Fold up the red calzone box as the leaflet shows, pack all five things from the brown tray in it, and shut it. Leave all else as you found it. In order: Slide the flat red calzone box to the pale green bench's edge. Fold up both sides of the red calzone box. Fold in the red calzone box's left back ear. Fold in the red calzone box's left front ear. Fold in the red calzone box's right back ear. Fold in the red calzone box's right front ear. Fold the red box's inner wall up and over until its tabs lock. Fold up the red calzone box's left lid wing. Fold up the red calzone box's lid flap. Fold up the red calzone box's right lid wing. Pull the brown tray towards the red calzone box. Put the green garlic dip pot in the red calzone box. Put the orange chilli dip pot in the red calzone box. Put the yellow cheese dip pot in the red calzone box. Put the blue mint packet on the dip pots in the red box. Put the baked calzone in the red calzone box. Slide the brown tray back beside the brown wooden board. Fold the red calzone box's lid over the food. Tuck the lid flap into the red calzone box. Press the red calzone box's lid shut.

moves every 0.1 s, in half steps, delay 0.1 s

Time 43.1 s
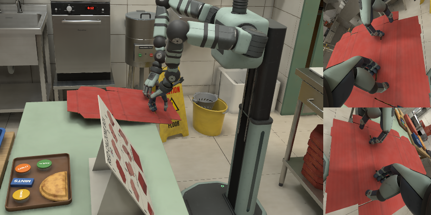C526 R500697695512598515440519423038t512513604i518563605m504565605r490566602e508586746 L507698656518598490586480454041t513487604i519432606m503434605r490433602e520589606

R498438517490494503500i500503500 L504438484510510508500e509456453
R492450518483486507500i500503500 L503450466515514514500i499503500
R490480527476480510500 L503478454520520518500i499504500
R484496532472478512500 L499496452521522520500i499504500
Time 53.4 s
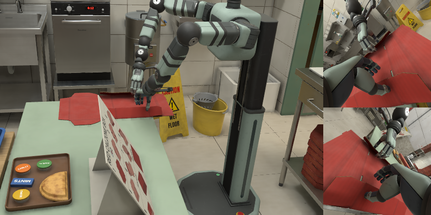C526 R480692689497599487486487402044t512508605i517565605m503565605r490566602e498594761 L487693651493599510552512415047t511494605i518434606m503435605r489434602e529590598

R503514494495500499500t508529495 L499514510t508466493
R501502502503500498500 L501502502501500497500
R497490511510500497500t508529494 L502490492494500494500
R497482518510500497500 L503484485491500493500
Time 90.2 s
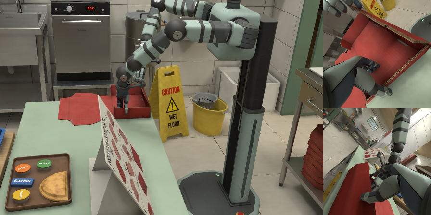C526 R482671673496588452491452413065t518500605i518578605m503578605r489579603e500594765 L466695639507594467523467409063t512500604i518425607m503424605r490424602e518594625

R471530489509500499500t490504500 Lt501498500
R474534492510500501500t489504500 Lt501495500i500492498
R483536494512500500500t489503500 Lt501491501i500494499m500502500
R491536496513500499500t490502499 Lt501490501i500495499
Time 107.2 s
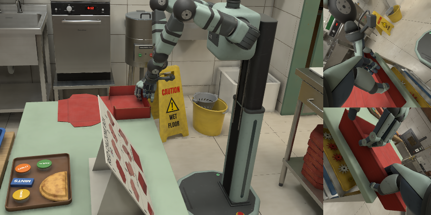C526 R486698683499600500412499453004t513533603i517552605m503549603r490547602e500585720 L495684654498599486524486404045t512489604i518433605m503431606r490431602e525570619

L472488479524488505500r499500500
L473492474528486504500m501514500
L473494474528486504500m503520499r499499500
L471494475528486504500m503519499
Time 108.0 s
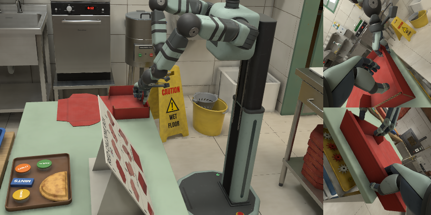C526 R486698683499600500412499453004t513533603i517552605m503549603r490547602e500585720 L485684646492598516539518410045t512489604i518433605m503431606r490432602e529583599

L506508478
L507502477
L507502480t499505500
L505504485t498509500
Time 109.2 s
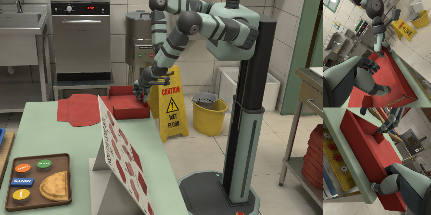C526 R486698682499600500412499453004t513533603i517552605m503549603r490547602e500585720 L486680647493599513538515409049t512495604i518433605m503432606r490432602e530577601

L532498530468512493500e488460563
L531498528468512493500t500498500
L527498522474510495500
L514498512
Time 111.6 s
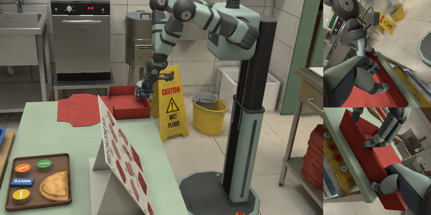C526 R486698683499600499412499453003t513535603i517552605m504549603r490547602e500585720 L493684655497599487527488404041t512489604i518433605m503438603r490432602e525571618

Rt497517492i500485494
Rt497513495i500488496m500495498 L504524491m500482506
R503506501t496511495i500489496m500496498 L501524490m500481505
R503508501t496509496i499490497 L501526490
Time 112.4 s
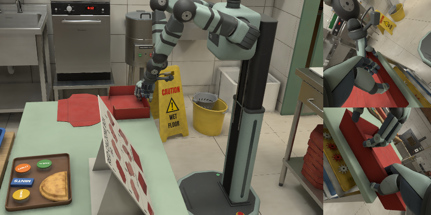C526 R486698683498600499412498453005t513533604i518552605m504550604r490547602e500585720 L493684655496599488526489404041t512489604i518433605m504438603r490432602e525572618

Lm500477505
hold
Lm499476504
Rt498509497 Lm499475504
R504506502t499518492i499488496m500494497 L503522489
R504504502t500524488i499484494m500492496 L502512492m499475504
R503502505502502499500 L501512497493500495500m499476504
R504502511502504499500i500482493r500499500 L499514505495504496500
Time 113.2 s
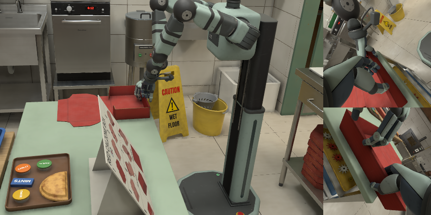C526 R486698683499600500412499453003t513535603i517552605m504550604r490547602e500585720 L493684654497599486526488404043t512489604i518433605m504434604r490432602e525571618

R505504516500504500500m500491496 L497514511495504496500
R506504518499504498500 L496514514495504496500
R506504515501504497500 L499514510496504498500m498477503
R506504510r500495498
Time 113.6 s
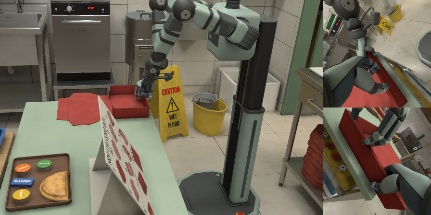C526 R487698685499600499410498456003t514535603i519553605m504549604r490547602e500585721 L492684656497599486523487404043t512489604i518433605m504434604r490432602e525571620

hold
hold
R501500502500500500500r501498499 L501516502
Lm500478502
R501500502
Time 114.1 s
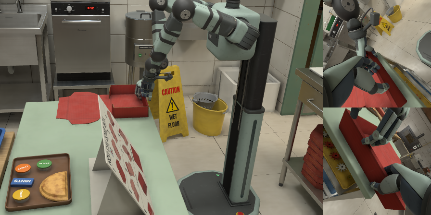C526 R486698685499600500410498457003t514535603i519552605m503549604r489546602e500585721 L492684656497599486523487403043t512489604i518433605m503433604r490432602e525571620

hold
R499500503500500500500
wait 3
Rt499519491i498486494m500493496 Lm500478502
Rt499507497i499494498m500497499r500499500
Rt500499500i501500500m500501500r500501500
Ri501501500
Rm500501500r500501500
Rt499500500i500501500m500501500r500502500
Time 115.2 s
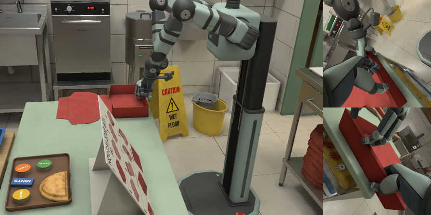C526 R486698685498600500410498457007t515533604i519554605m503550604r490547602e500585721 L492684656496599486523487403043t512489604i518433605m503433604r490432602e525571620

Rt499498500i500502500m500503500r500503500
Rt499491500i500506500m500507500r500508500
Rt498487500i499507500m500507501r500509500
Rt499490501i498506500
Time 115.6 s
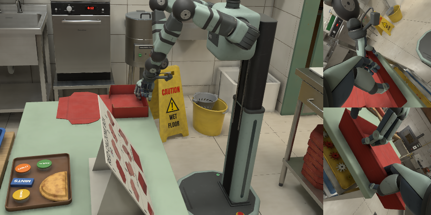C526 R487698685498600500410498457015t514529604i519558605m503555604r490552602e500585721 L492684656496599486523487403043t512489604i518433605m503433604r490432602e525571620

Ri499501500m500502501r500504500
Ri499498500m500499500
R500496500t500499500i500499500m500501500r500502500 L501514502t500501500i500499500m501478502r500499500
R503470501501498497500 L497496502500500496500
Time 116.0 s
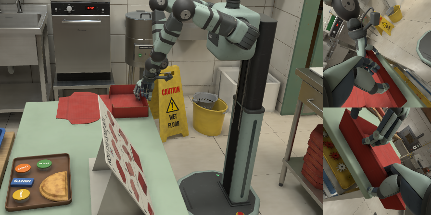C526 R486698685498600500410498457026t513521605i518560605m503558605r490558602e500585721 L492684656496599486523487403044t512489604i518433605m503433605r490432602e525571620

R505442504 L488474503503500498500i500498500m501477502
R498430513498494501500t500497500i500502500m500503500r500503500 L479464503509498499500i500499500m500487500r500499500
R492432518497490502500t500498500i500501500m500501500r500502500 L474464504515498503500m499492498r500495500
R483448526496484505500t500495500i500504500m500504500r500505500 L470476504518498503500t501490499i500505500m499501499
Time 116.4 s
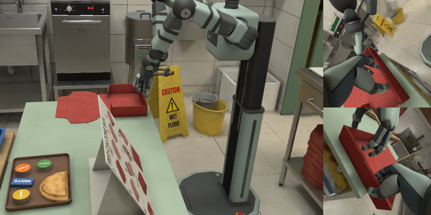C526 R486686687499600499411499454029t513519605i518562606m503560605r490560602e501576724 L488678657497600491523492403056t512490604i518431605m504411607r489431602e526569618

R472464535496480505500t500499500i500500499m500501500r500501500 L464488505521498504500t500503500i500498500r500498500
R464482542494478506500t500496500i500503500m500504500r500504500 L459494505524498505500i500497500m500508499
R461492544492476507500t500499500i500501500m500501500r500501500 L456496505525498506500t500508501i500494500m500517500r500500501
R462496546492474507500t500495500i500504500m500504500r500504500e495518586 L456496505524498505500i500497500
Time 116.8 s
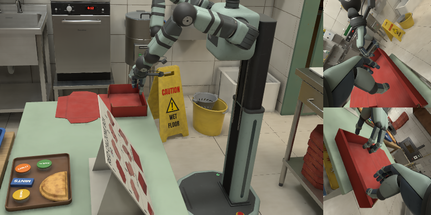C526 R478680695495600494420493440036t513516605i518564605m503564605r490564602e502569743 L479676658493599509525511404056t512491604i518430605m503417605r490428602e526576610

R463496547492472507500t500499500i500501500m500501500r500501500 L459494505524498505500t500503500i500497500m500510500r500499500
R465496546492472507500t500496500i500504500m500504500r500504500 L462494506525498506500
R464496545492474507500t500499500i500501500m500501500r500501500 L461496504525498506500t500502500i500498500m500499500r500498500
R461494544492474507500t500495500i500504500m500504500r500504500 L460496503525498506500m500499500r500498500
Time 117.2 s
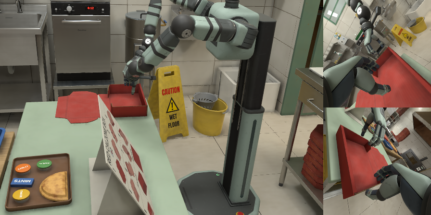C526 R470679704492599487434485426042t513513605i518567605m503567605r490567602e502573758 L469675659489596526526528408055t512494604i518427605m503427605r489427602e525587606

R461496544494474506500t500499500i500501500m500501500r500501500 L459496501524498505500i500499500
R464496545494474506500t500496500i500504500m500504500r500504500 L458496504524498505500t500502500i500498500m500499500r500498500
R464496545492474507500t500499500i500501500m500501500r500501500 L459494505525498506500m500498500
R463496543492474507500t500496500i500504500m500504500r500504500 L459494505525498506500t500502500i500498500r500498500
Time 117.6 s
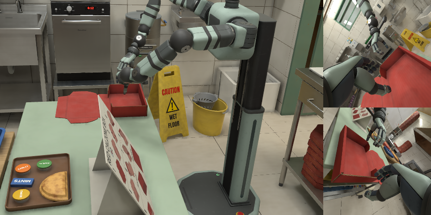C526 R462678712491598481448479417047t513510605i518570605m503569605r490569602e503576764 L461674660486590541525543413058t512496605i518425605m503426605r489425602e525598604

R463496543491474505500t500499500i500501500m500501500r500501500 L461494504522498506500
R464496542493476504500t500495500i500504500m500504500r500504500 L468496505519500505500t500502500i500499500m500499500
R468496537494478506500t500498500i500501500m500501500r500501500 L476496502516498504500i500499500m500498500r500499500
R474496531494480506500t500495500i500504500m500505500r500505500 L481498504514498504500i500499500r500499500
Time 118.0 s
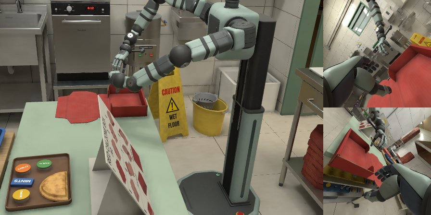C526 R453677721492596474465473410053t512507605i518573605m503572605r490572602e503583769 L453673661483583554524556421061t512498605i518424605m503424605r489423602e525615608

R480496526496484505500t500498500i500501500m500502500r500502500 L485496502511498503500i500499500
R485496518498488504500t500495500i500505500m500505500r500505500 L489496502508500502500i500499500r500499500
R489496513498492501500t500493500i500507500m500507500r500506500 L491496501508500502500
R495498507498496501500t500490500i500509500m500510500r500510500
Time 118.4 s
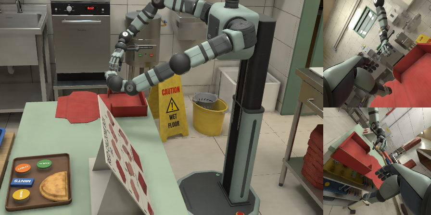C526 R449677726492595470476469408060t512503605i518576605m503576605r490576602e503591772 L448673662481578559524562425063t512498605i518423605m503423605r489422602e526625615

R499498503t500489499i500509499m500511500r500511500 L504498500
Rt500491499i500508499m500509500r500510500 Lt500501500
L506496499
hold
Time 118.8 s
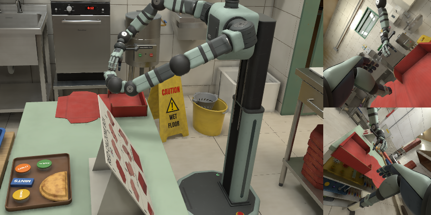C526 R448677727492595469477468408080t512491603i518589604m503589605r490590602e503593772 L448673662481577560524563426064t512499605i518423605m503423605r489422602e526628618

hold
hold
L507496500
R506496499 L512494500
L512494497
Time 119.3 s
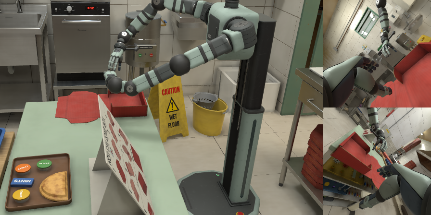C526 R448677727492595469477468408080t512490603i518589604m503589605r490591602e503593772 L448673662481577560524563426064t512499605i518423605m503422605r489422602e526627618

R506496499
hold
hold
hold
B503500503
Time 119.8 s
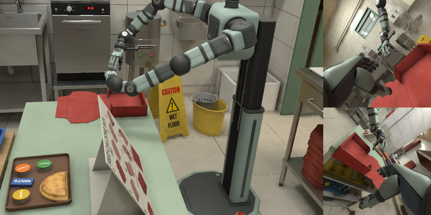C526 R448677727492595469477468408080t512489603i518589604m503589605r490591602e503592773 L448673662481577560524563426064t512499605i518423605m503422605r489422602e526627616

B510499510
B520498520
B530498530
B538498538
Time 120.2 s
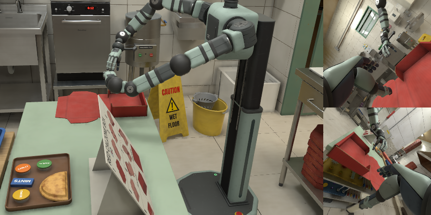C526 R442676721493595469481468407080t512489603i518589604m503589605r490591602e491593766 L445672655478577559527563427064t512499605i518423605m503422605r489422602e523627612

B543498543
B545498546
R506494499 B544498545
B539498539
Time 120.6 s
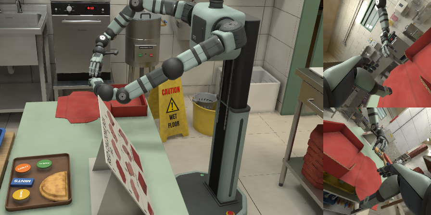C526 R423677700497595468492468406080t512489603i518589604m503589605r490591602e470592753 L433673635472577557535563431064t512499605i518423605m503422605r489422602e517627603

B532498532
B523498524
B512499513
hold
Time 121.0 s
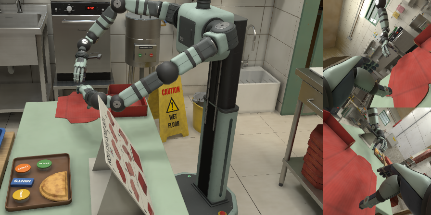C526 R409677679500595468501468405080t512489603i518589604m503589605r490591602e450591737 L425673615466577554542563435064t512499605i518423605m503422605r489422602e513626591

hold
hold
hold
hold
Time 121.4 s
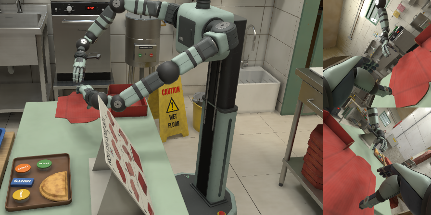C526 R409676679500595468502468405080t512489603i518589604m503589605r490591602e450591737 L426672616466577553542563435064t512499605i518423605m503422605r489422602e513626591

hold
hold
hold
hold
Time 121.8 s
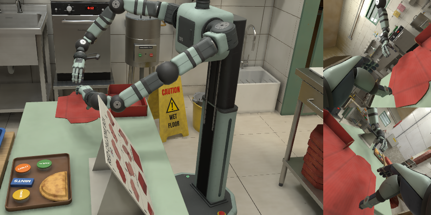C526 R409677679500595468502468405080t512489603i518589604m503589605r490591602e450592737 L426673616466577554542563435064t512499605i518423605m503422605r489422602e512627592

hold
hold
hold
hold
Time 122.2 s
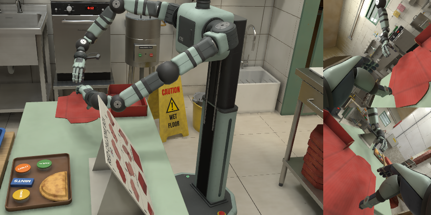C526 R409677679500595468502468405080t512489603i518589604m503589605r490591602e450592737 L426673616466577553542563435064t512499605i518423605m503422605r489422602e512627592

R504496500e499506498 Le500504496
Re501506497
Re501508502 Le499504491
Re501508502 Le499502491
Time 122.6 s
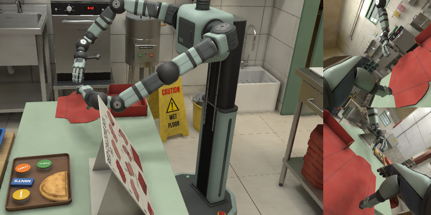C526 R409677679500595468502468405080t512489603i518589604m503589605r490591602e450592737 L426673616466577553542563435064t512499605i518423605m503422605r489422602e513627590

Re503508501 L507496500e499504487
Re503510501 Le501504486
Re504510502 Le499504487
Re504510502 Le499504487
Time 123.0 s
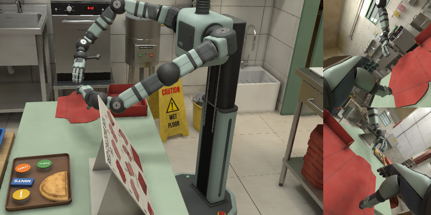C526 R409677679500595468502468405080t512489603i518589604m503589605r490591602e451593738 L426673616466577554542564435064t512499605i518423605m503422605r489422602e513626586

Re505512501 Le500506488
Re505512501 Le498506489
R503496498e505514501 Le499508491
Re506514503 Le498510492
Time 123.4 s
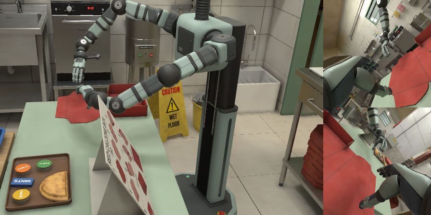C526 R409677679500595468502468405080t512489603i518589604m503589605r490591602e452594739 L426672616466577554542564435064t512499605i518423605m503422605r489422602e513626583

Re508516502 L507496500e500510493
R503496501e508518502 L507498500500500500500e500510493
Re508518502 Le501512495
Re508518502 Le501514495
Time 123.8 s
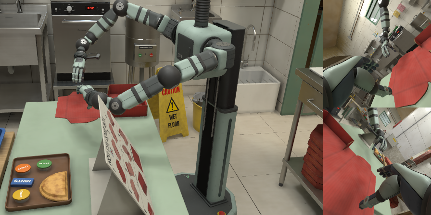C526 R409676679500595468502468405080t512489603i518589604m503589605r490591602e454596740 L426673616466577554542564435064t512499605i518423605m503422605r489422602e514627581

Re508520502 Le502514496
Re508520502 Le502516496
Re508522502 Le501516497
Re509522504 Le502518499
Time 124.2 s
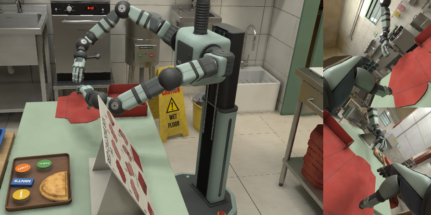C526 R409676679500595468502468405080t512489603i518589604m503589605r490591602e456599741 L426672616466577554542564435064t512499605i518423605m503422605r489422602e515629579

Re509522504 Le502518499
Re508522502 L504498500500500500500e502518499
Re508524502 Le502518499
R504498500e508524502 Le503520501
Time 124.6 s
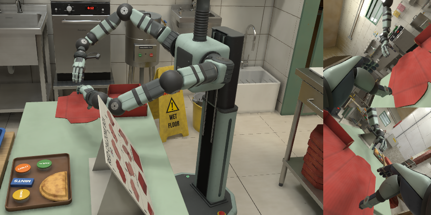C526 R409676679500595468502468405080t512489603i518589604m503589605r490591602e459603742 L426672616466577554542564435064t512499605i518423605m503422605r489422602e516631578

Re508524502 Le503522501
Re508526502 Le503522501
Re508528502 Le503522501
Re507528500 L504498502e501522502
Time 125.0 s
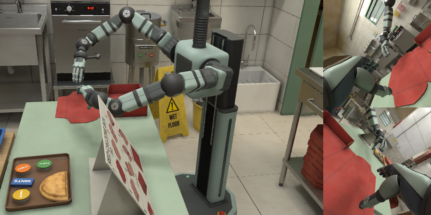C526 R409676679500595468502468405080t512489603i518589604m503589605r490591602e461607743 L426672616466577554542564435064t512499605i518423605m503422605r489422602e517634578

Re504524500 L504500502e501520502
R503500501e503518501 Le499516503
Re500516500 L504500500e498514501
Le498514501
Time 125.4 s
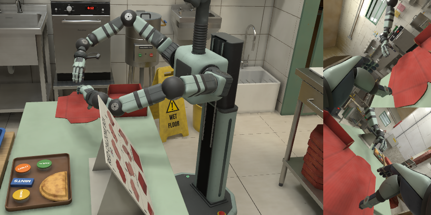C526 R409676679500595468502468405080t512489603i518589604m503589605r490591602e463611744 L426672616466577554542564435064t512499605i518423605m503422605r489422602e518637578

hold
hold
hold
hold
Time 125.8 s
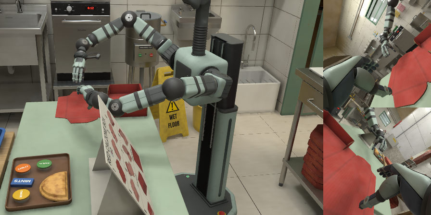C526 R409676679500595468502468405080t512489603i518589604m503589605r490591602e464612744 L426672616466577554542564435064t512499605i518423605m503422605r489422602e518638578

hold
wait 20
R498524501 L486530499504500502500
R494548501 L468560498509498507500
R488562500502500499500 L460576498511498507500
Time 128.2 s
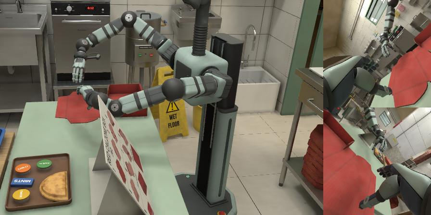C526 R409678679500595468502468405080t512489603i518589604m503589605r490591602e463613744 L425674616465576554541565436064t512499605i518423605m503422605r489422602e517641578

R489560502502498499500 L461570497510498508500
R495546503 L474554499509498507500
R498532504 L488534500506498506500
R501524502 L497514499
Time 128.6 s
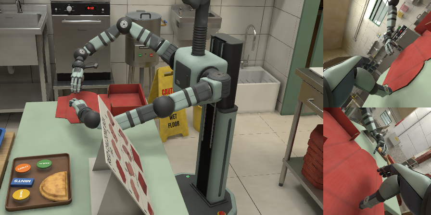C526 R406691679501595469502469405080t512489603i518589604m503589605r490591602e458620742 L417690615461571559539571441064t512499605i518423605m503422605r489422602e509662587

R503520501498500501500 L502504499
R503516498500500500500 L504498502
R503514498503500501500 L504498507
R502510496507500500500 L502498520
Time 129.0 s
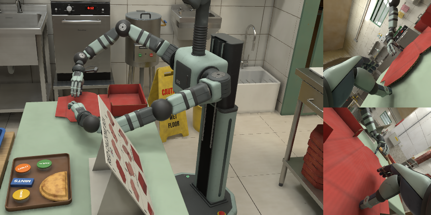C526 R406695680501595469503469405080t512489603i518589604m503589605r490591602e457623741 L416692615460570560538572442064t512499605i518423605m503422605r489422602e508666591

R502506496512500500500 L500498532
R504504495516500500500 L498496536
R504504495517500502500 L500498532t500499500i500501500m500501500r500501500
R503504494519500501500 L502500520t501496500i500502500
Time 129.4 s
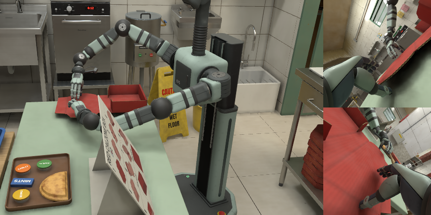C526 R406698679501597476503476403080t512489603i518589604m503589605r490591602e457622738 L414692621460570560538572442064t512499605i518423605m503422605r489422602e508665591

R503504494522500501500t501500500 Lt500499500i500501500
R503502494523500500500 L507500500r500503500
R504502495524500502500 Lt500491500i500506500m500504500r500507500
R504504495529500502500 L506500499t501480499i500511500m500506499r500506500
